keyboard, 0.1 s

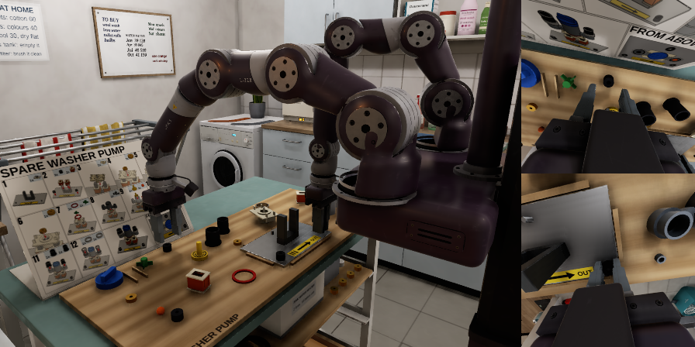R 162 446 955, -1 100 0, 63 1 78, 20. L -240 419 866, 1 100 0, 62 -1 78, 44. Base. Camera 482, 0 29 96, 100 1 0

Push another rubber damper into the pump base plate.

R> x11 L> a1 w1
